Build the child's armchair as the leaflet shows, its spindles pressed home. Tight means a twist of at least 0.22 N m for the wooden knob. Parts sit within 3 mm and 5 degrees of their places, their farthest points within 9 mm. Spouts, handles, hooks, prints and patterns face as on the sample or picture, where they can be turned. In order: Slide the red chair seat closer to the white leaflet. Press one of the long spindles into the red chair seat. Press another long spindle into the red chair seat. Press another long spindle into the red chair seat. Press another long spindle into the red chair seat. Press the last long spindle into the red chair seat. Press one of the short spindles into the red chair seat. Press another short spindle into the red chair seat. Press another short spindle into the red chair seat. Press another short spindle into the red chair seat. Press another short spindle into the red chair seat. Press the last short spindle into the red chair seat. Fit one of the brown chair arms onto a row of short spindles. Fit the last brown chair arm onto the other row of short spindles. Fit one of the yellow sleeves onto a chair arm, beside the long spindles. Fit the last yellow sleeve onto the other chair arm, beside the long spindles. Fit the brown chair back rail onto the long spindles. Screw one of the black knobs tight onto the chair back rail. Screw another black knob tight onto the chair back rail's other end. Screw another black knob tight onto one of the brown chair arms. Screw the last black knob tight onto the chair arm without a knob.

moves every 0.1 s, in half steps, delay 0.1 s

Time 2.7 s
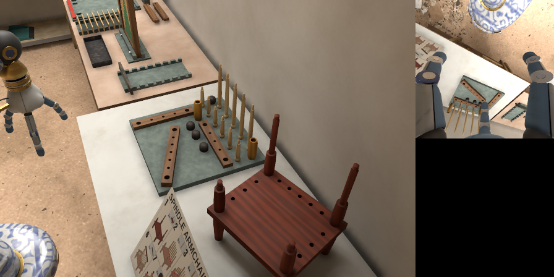C543 R385673440501600500463500593142t500418647i571541647m429541647e334651393

hold
R500496500
R500490500e500490500
R500482500e498480499
R500472500e498470499
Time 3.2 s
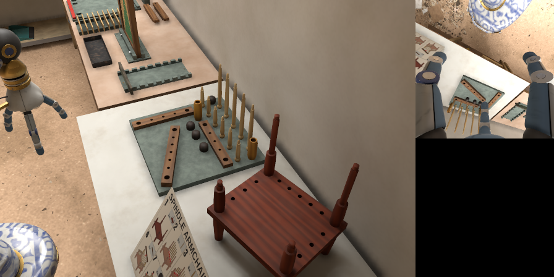C543 R385670440501600500463500593142t500418647i571541647m429541647e334649393

R500464500e500462500
R500456500e502458501
R500448500e505458504
R500450500e503460503
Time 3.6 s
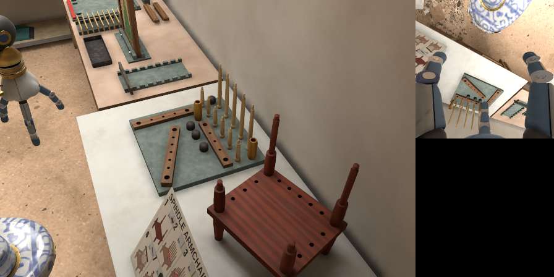C543 R385660440501600500463500593142t500418647i571541647m429541647e334640394

R500458500e502460501
R500462500e500460500
R500460500e500460500
R500458500e500460500
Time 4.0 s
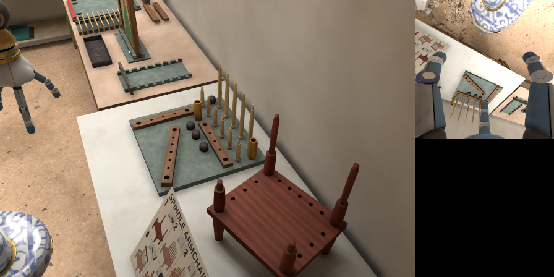C543 R385651440501600500463500593142t500418647i571541647m429541647e334631394

R500462500e498460499
R500460500e500460500
R501460498e500460500
R501460498e500460500
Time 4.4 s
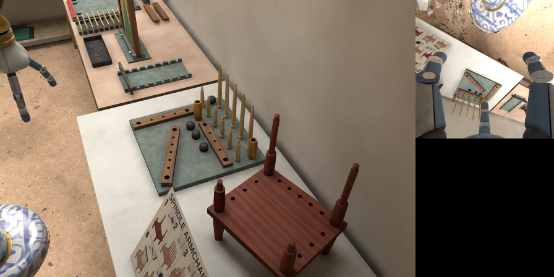C543 R385642440501600500463500593142t500418647i571541647m429541647e334622394

R500460500e500460500
R500460500e500460500
R500462500e500460500
R500462500e500460500
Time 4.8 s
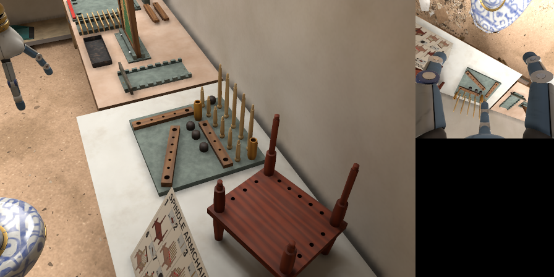C543 R385633440501600500463500593142t500418647i571541647m429541647e334614394

R500460500e500460500
R500460500e500460500
R500458500e500460500
R500458500e500460500
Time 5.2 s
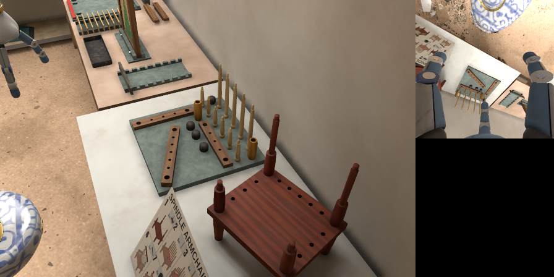C543 R385624440501600500463500593142t500418647i571541647m429541647e334605394

R500462500e500460500
R500464500e498460499
R500462500e498460499
R500464500e499460497
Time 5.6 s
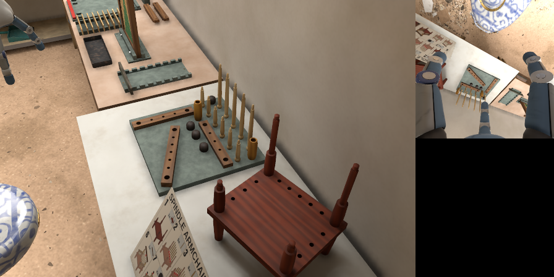C543 R385616440501600500463500593142t500418647i571541647m429541647e334596394

R500472500e496460494
R500480500e497472497
hold
hold
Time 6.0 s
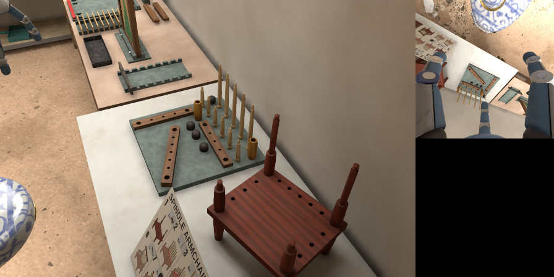C543 R385612440501600500463500593142t500418647i571541647m429541647e334590393

hold
B503501500
B509505500
B516509500
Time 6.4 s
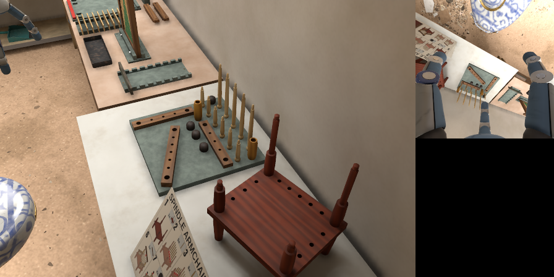C543 R386611441501600500463500593142t500418647i571541647m429541647e335590394

R503500503 B523513500
B530516500
B535519499
B540522499
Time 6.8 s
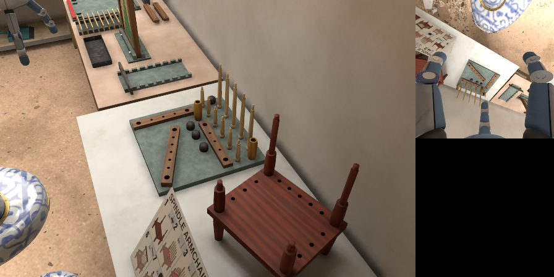C543 R395611453501600500463500593142t500418647i571541647m429541647e344590406

B543524500
B545524500
B545524500
B544524499
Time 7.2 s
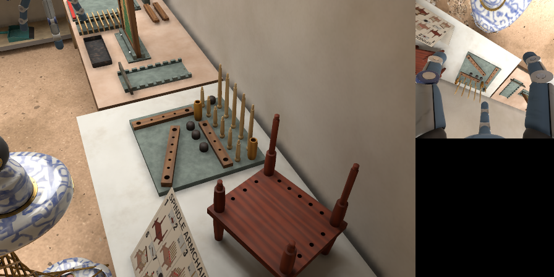C543 R412611472501600500463500593142t500418647i571541647m429541647e358590423

B542523499
B538521500
B533518500
B527515500
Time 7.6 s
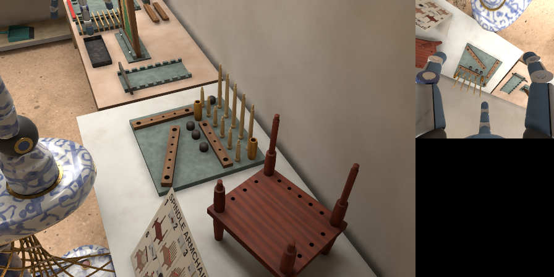C543 R422611486501600500463500593142t500418647i571541647m429541647e370590438

B521512500
B514508500
B506503500
hold
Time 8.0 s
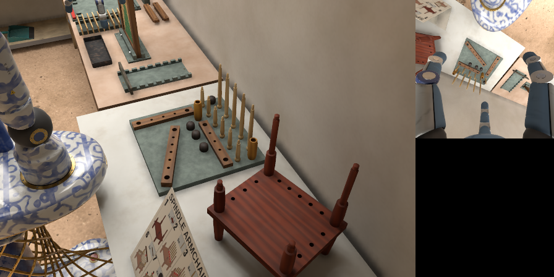C543 R427611491501600500463500593142t500418647i571541647m429541647e375590444

hold
hold
hold
hold
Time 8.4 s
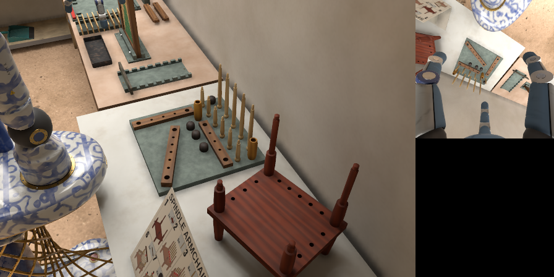C543 R427611491501600500463500593142t500418647i571541647m429541647e375590444

hold
hold
E499501
E488513
E467537
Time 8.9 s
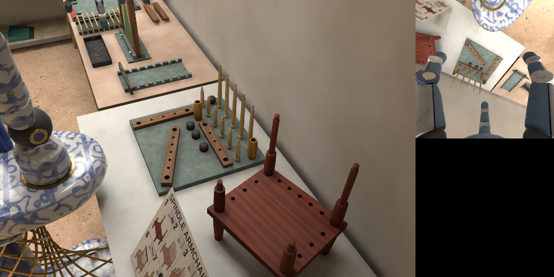C543 R427611491501600500463500593142t500418647i571541647m429541647e375590444

E447558
E444561
E460543
hold
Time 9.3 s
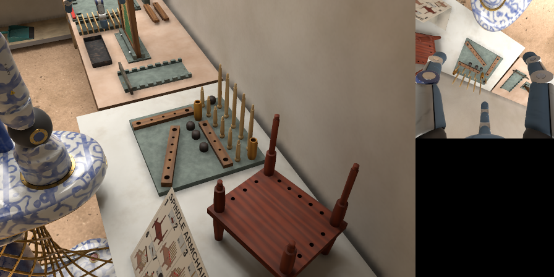C543 R427611491501600500463500593142t500418647i571541647m429541647e375590444

hold
hold
hold
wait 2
R509508493500506500500t500503500i498499500m502499500
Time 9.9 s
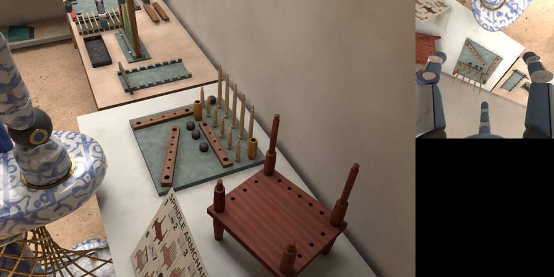C543 R427611491501600500463500593142t500418647i571541647m429541647e375590444

R521518482500512500500t500508500i493496500m507496500
R539534465500522500500t500512500i490494500m510494500
R554548452500534500500t500510500i491495500m509495500
R567558441500542500500t500508500i491495500m509495500
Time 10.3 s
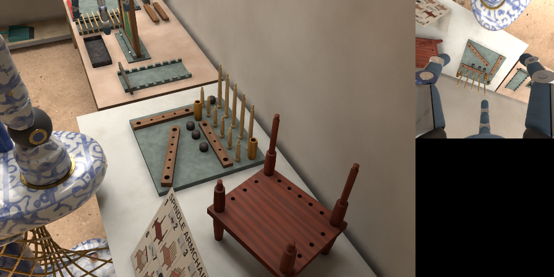C543 R433617485500600500475500597126t500429647i562536647m438536647e374590443

R573564435500544500500t500506500i491495500m509495500
R575566433498544498500t500505500i491495500m509495500
R575566433498546498500t500505500i491495500m509495500
R575566433498544498500t500507500i491495500m509495500
